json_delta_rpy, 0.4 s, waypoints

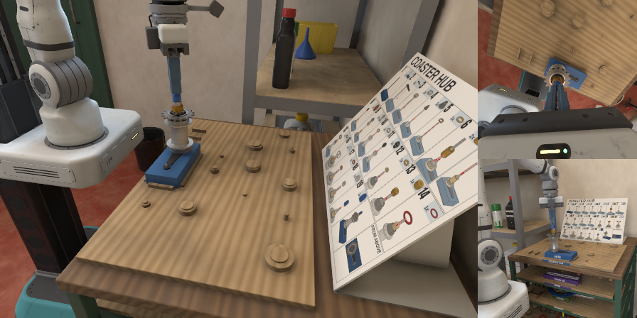R 404 -106 1048, 1 0 -100, 46 -89 1, 2. Camera 618 -668 1241, -11 84 -52, 99 16 4

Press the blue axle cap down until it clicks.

{"arm": {"position": {"x": 0.4, "y": -0.4, "z": -9.7}, "rotation": {"roll": 0.1, "pitch": 0.6, "yaw": -0.1}, "grip": 0.05}}
